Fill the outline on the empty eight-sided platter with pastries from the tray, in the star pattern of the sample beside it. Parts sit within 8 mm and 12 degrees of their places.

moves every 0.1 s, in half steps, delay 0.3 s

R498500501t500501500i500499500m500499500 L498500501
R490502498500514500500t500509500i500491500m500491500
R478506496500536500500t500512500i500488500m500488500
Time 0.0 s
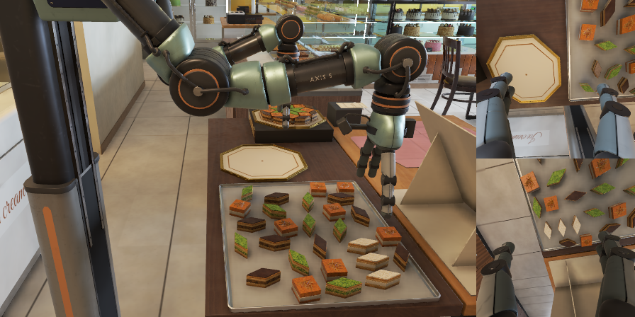C524 R559588411500600500508500600126t500425646i512574647m488574647e480540415 L529588520500600500492500400126t500575645i512426647m488426647e455556524

R464512496500550500500t500511500i500489500m500489500
R457516495500554500500t500508499i500490499m500490499
R456520493500556500500t500507500i500489500m500489500
R456522493500556500500t500506500i500489500m500489500
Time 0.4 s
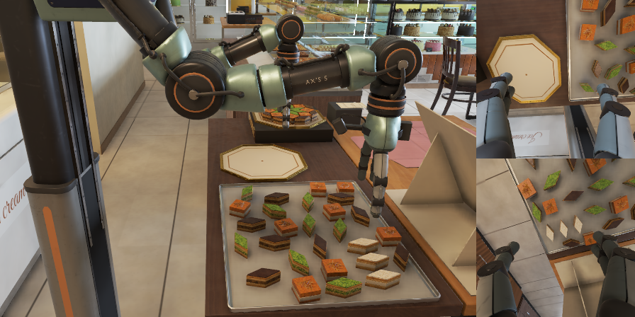C524 R556589411500600500525500597112t500435646i512564647m488564647e478541415 L529588520500600500492500400126t500575645i512426647m488426647e455556524

R457522495500554500500t500506500i500488500m500488500
R456522493500554500500t500507500i500489500m500489500
R456522493500556500500t500508500i500489500m500489500
R454524494500556500500t500508500i500488500m500488500
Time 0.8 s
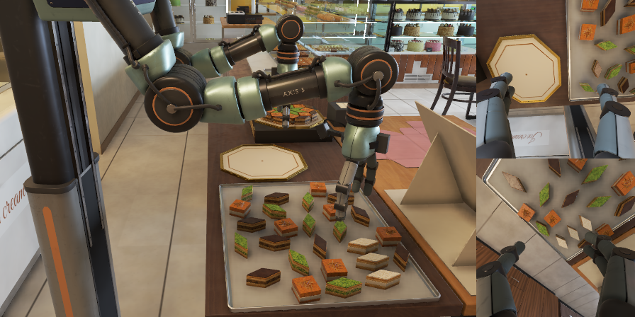C524 R547593410500600500561500579091t500443646i512551647m488551647e470547415 L529588520500600500492500400126t500575645i512426647m488426647e455556524

R454524494500556500500t500509500i500495500m500495500
R456524493500554500500t500509500i500495500m500495500
R456526493500554500500t500509500i500497500m500497500 L497500499
R456526493500554500500t500505500i500499500m500499500
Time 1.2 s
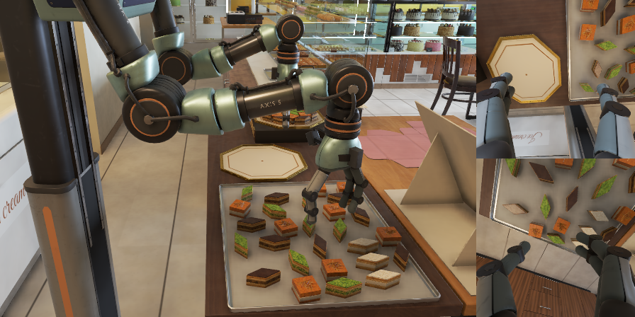C524 R538598408500600500588500548069t500452646i512538647m488538647e461552414 L529588520500600500492500400126t500575645i512426647m488426647e455556524

R454528494500556500500t500502499i500495499m500495499
R454528494500556500500t500504500i500499500m500499500
R456526493500554500500t500503500i500497500m500497500
R456528493500556500500t500507499i500496499m500496499
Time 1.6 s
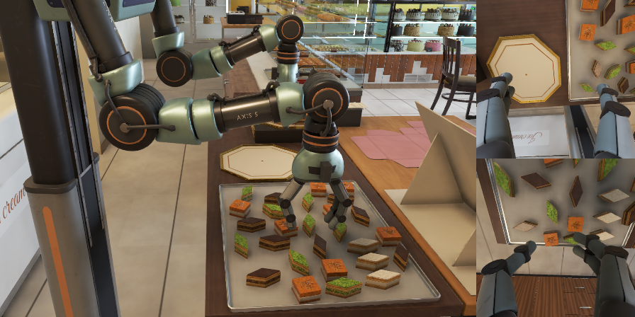C524 R529604407500600500600500509057t500461646i512535647m488535647e451555413 L529588520500600500492500400126t500575645i512426647m488426647e455556524

R459528494500554500500t500502500i500501500m500501500
R457530495501554502500i500502500m500502500
R454530494500556500500
R454530494500556500500t500499500
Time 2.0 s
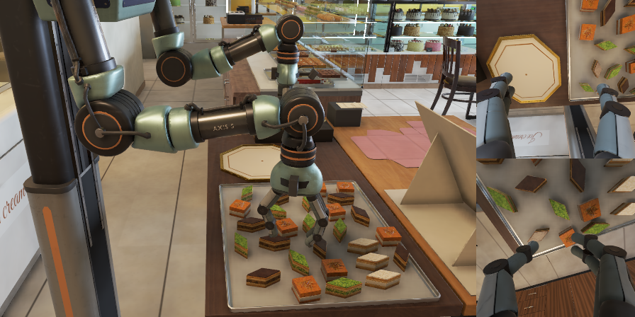C524 R520610406500600500595500469048t500466645i512531646m488531646e442557412 L529588520500600500492500400126t500575645i512426647m488426647e455556524

R459530494500556500500
R466528495500554500500
R476520496500540500500
R488510499500518500500
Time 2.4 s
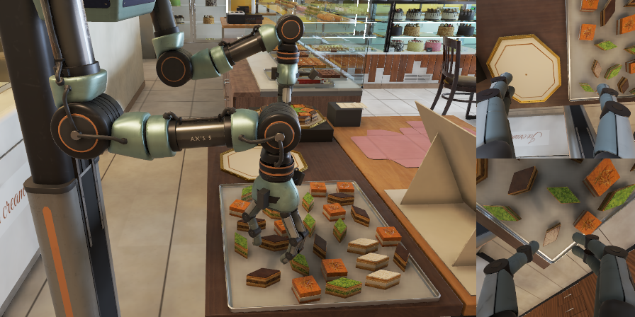C524 R511616404500600500575500433051t500465645i512534646m488534646e433558411 L529588520500600500492500400126t500575645i512426647m488426647e455556524

hold
hold
R500504500500500500500t500501500i500499500m500499500
R501526502500502500500t500509500i500491500m500491500
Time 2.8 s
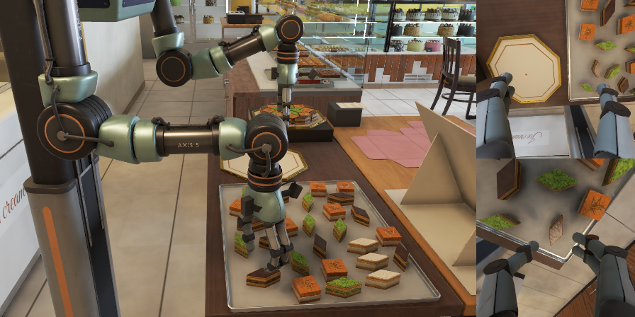C524 R507620404500600500557500418052t500465645i512534646m488534646e428558410 L529588520500600500492500400126t500575645i512426647m488426647e455556524

R502550504500504500500t500512500i500488500m500488500
R501550502t500512500i500488500m500488500
R500538500t500502500i500499500m500499500
R500522500t500505499i500496499m500496499
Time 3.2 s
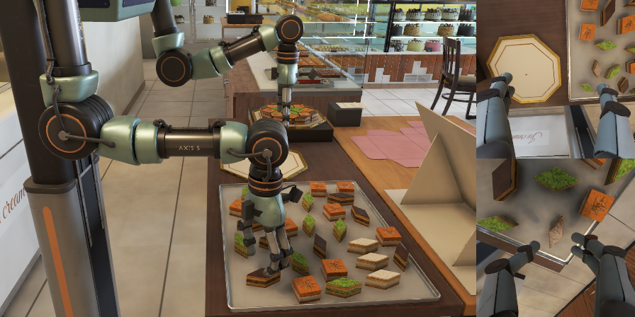C524 R507623404500600500556500417044t500469645i512530647m488530647e428558410 L529588520500600500492500400126t500575645i512426647m488426647e455556524

R498512501t500501500i500499500m500499500
Rt500505499i500496499m500496499
Rt500507498i500495499m500495499
Rt500509497i500493498m500493498
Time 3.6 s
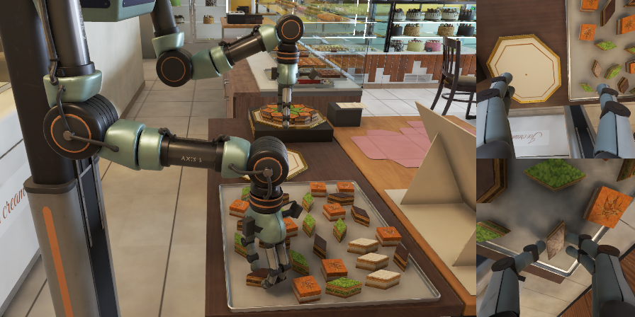C524 R508630404499600500556500417029t500477645i512523646m488523646e430558410 L529588520500600500492500400126t500575645i512426647m488426647e455556524

R498498501m500495499
R498490501i500491498m500496499
R498476501
R497458499i500491498
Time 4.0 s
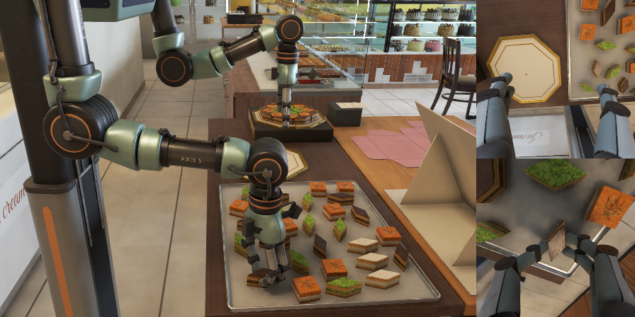C524 R507631404500600500556500417021t500481644i512521646m488517645e430558410 L529588520500600500492500400126t500575645i512426647m488426647e455556524

R499448498t500507499
R500454500
R500468500
R498484501
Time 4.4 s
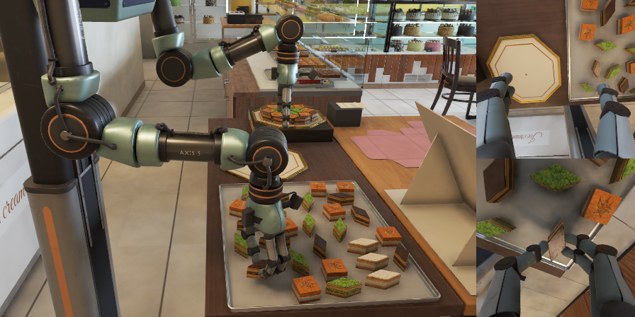C524 R507624404500600500556500417020t500481644i512521646m488516645e429558410 L529588520500600500492500400126t500575645i512426647m488426647e455556524

Rt500506498i500493498
Rt500504498m500499500
Rt500503499i500494499
Rt500502499i500495499m500500501
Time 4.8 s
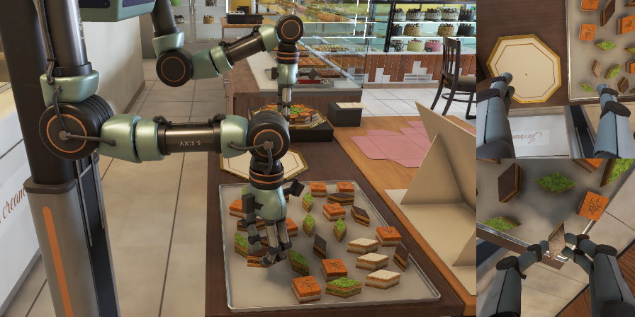C524 R507618404500600500556500417020t500482645i512521646m488516645e428558410 L529588520500600500492500400126t500575645i512426647m488426647e455556524

Rt500503499i500494498 B499505503
Ri500494498 B498513508
Rt500503499i500495499 B496523513
Rt500502499i500496499 B494533519
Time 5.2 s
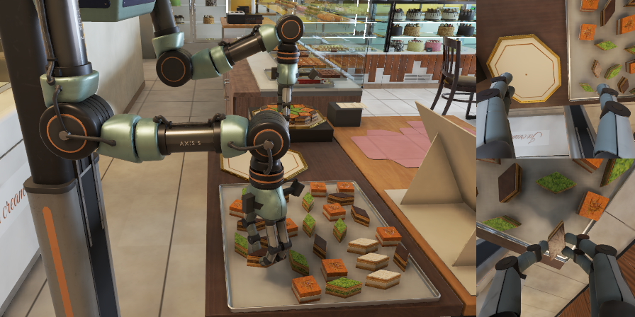C524 R507618404500600500556500417021t500481645i512521647m488517646e428558410 L529588520500600500492500400126t500575645i512426647m488426647e455556524

B491542524
B490548528
B489554532
Ri500495499 B487560535
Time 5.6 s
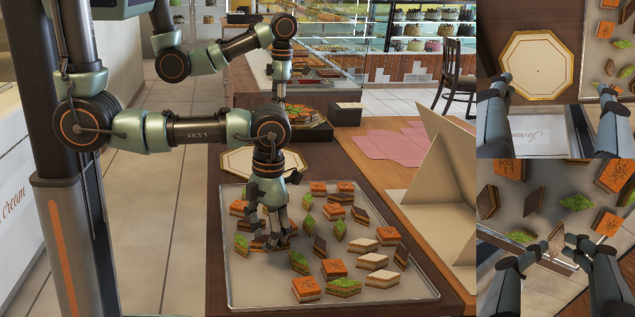C524 R509619419500600500559501420021t500480645i512521647m488517646e430558420 L526588535500600500497500400126t500575645i512426647m488426647e452556534

Rt500504500 B486565538
Rt500504499 B485568540
B485567540
Rt500503499 B485567540
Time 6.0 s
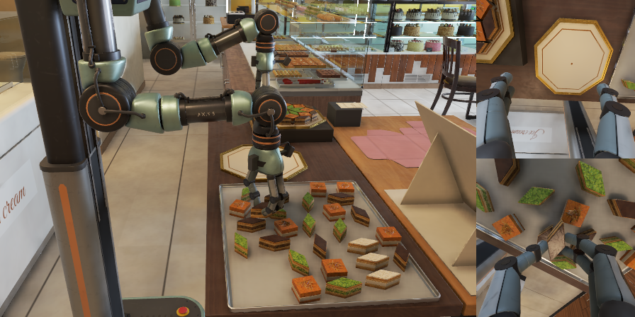C524 R511619453499600500567501426021t500480645i512521647m488517646e431558444 L516588570500600500507500400126t500575645i512426647m488426647e443556560

Rt500502500i500496499 B486567540
Rt500501500m500501500 B487565538
Rt500501500i500497499 B487561536
Rm500502500 B488555532
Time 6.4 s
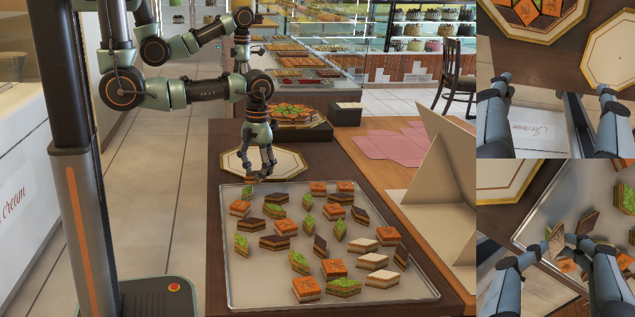C524 R507618494500600500575500434021t500481645i512521647m488517646e430558475 L498588611500600500519500402126t500575645i512426647m488426647e427556592

Rt500501499 B490548528
B492542525
B494533520
Rt500504499i500496499m500499500 B495524514
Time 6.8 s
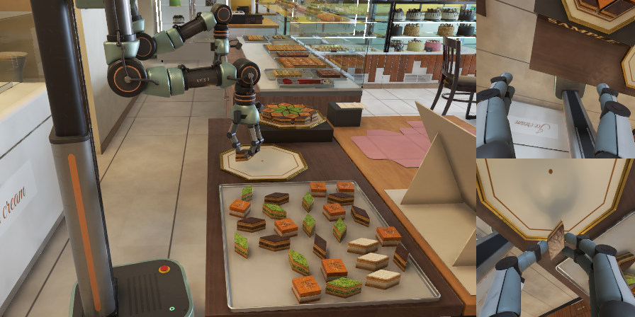C524 R501618530500600499582500442022t500480646i512521647m488518646e425558503 L480588645500600499529500404126t500575645i512426647m488426647e410556619

Rt500506498i500494498m500497499 B497515509
Rt500507498m500496499
Rt500506498
Rt500505499
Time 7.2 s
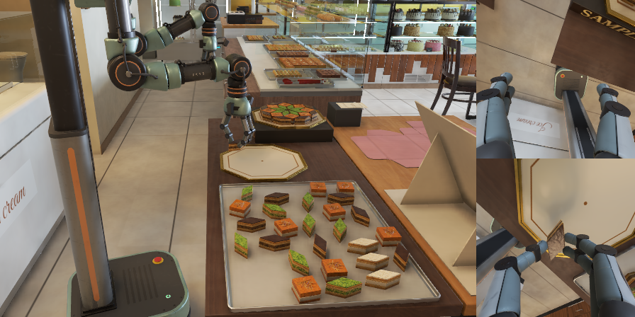C524 R496618547500600499585500447022t500480645i512521647m488518646e422558519 L469588662500600500534500406126t500575645i512426647m488426647e399556634

Rt500504499m500499500
Rt500503499i500495499
Rm500501500
Rt500502499i500496499
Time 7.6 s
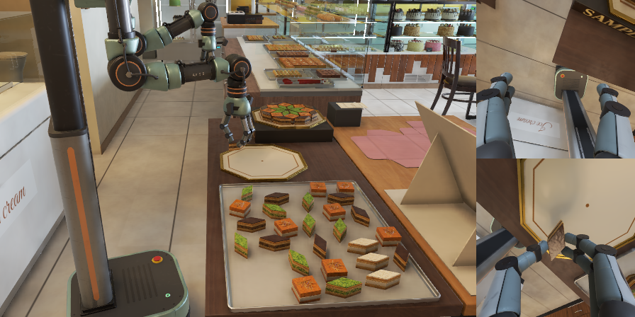C524 R496619547500600500585500447020t500481645i512520647m488516645e421558520 L469588661500600500534500406126t500575645i512426647m488426647e398556635

hold
hold
hold
R522494522500530500500t500504499i500495498m500499500
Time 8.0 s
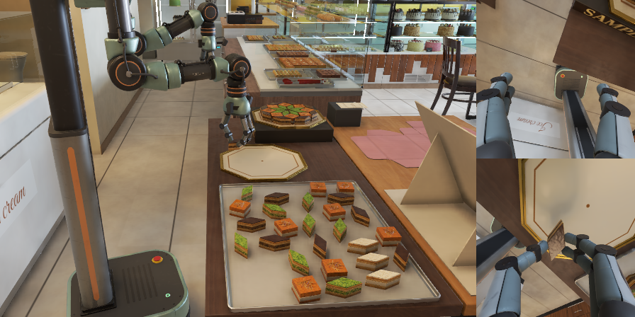C524 R496618548500600500585500447021t500480645i512521647m488517646e421558520 L468588662500600500534500406126t500575645i512426647m488426647e398556635

R547490544500560500500i500494498
R566492561500572500500m500498500
R573498566499572498500
R574502568499570498500m500499500
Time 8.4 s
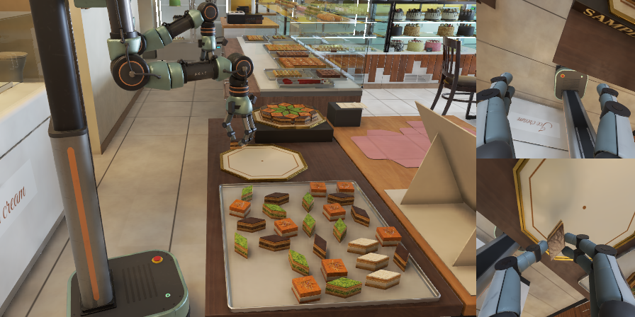C524 R499618550500600500577500436021t500480645i512520647m488517646e423558522 L468588661500600500534500406126t500575645i512426647m488426647e398556635

R571508565500572500500
R565514559502574499500i500495499
R553516547501566497500t500503499i500496499m500501500
R530510528499542498500
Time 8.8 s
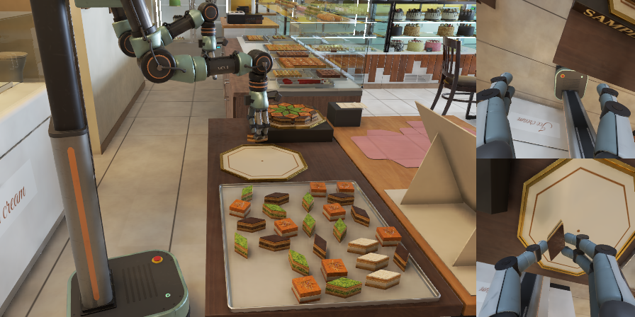C524 R515618564500600500533500406021t500480645i512520646m488516646e438555535 L468588662500600500534500406126t500575645i512426647m488426647e398556635

hold
hold
hold
Ri500495499m500499500
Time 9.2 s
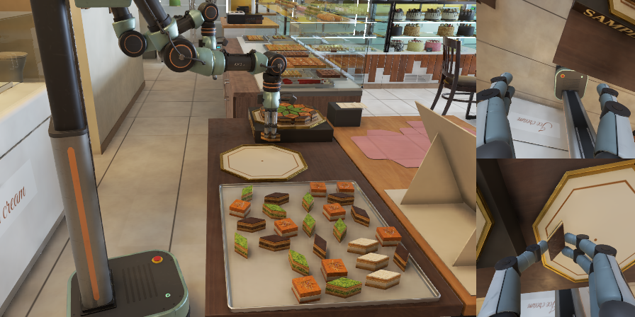C524 R525621573499600499494499400021t500480645i512520647m488517646e452549543 L469588662500600500534500406126t500575645i512426647m488426647e398556635

hold
R500512500
R498532501502500499500
R497542499
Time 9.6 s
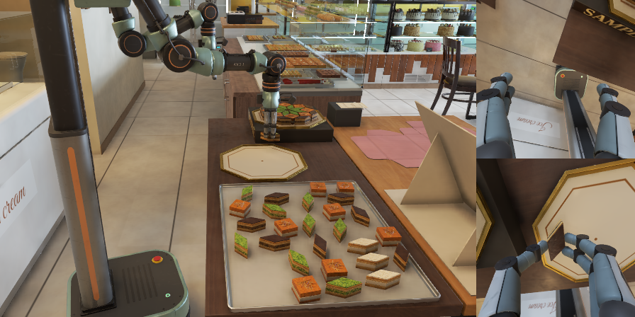C524 R524620573500600500494500400021t500480645i512520647m488517646e452549543 L468588662500600500534500406126t500575645i512426647m488426647e398556635

R498538501t500502500i500496499m500501500
R499526503
R499518503
R498508501i500497499
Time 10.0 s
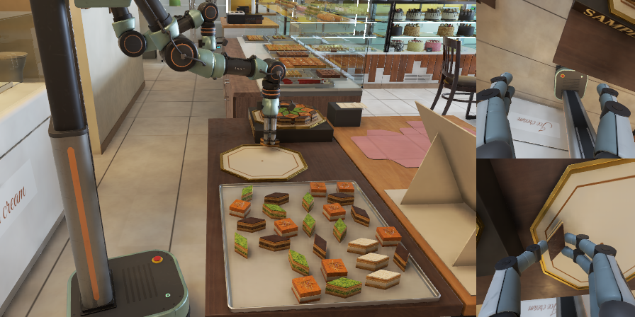C524 R524627573500600500494500400021t500480645i512520647m488517646e453548543 L468588662500600500534500406126t500575645i512426647m488426647e398556635

Rt500502499
Rt500501499m500501500
Ri500498499
Rt500502499i500497499
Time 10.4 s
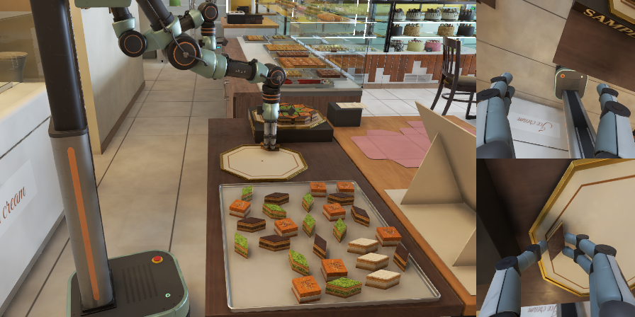C524 R525630573500600500495500400022t500480646i512520647m488517646e455547543 L468588662500600500534500406126t500575645i512426647m488426647e398556635

Rt500505499i500496499m500498500
Rt500507498i500494498m500497499
R497500499i500493498m500496499
Rm500498499
R497500499t500504499i500495499m500499500
hold
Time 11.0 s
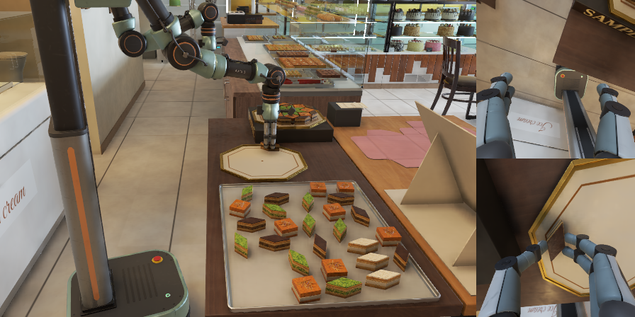C524 R525630573500600500495500400021t500480645i512520647m488517646e455548543 L468588662500600500534500406126t500575645i512426647m488426647e398556635

Rt500503499m500501500
Rt500502499i500497499
Rt500501500i500499500m500499500
Rt500499500i500501500m500501500
R497490499t500498500i500502500m500502500
R497478499t500497500i500504500m500504500
R498462496t500496500i500504500m500505500
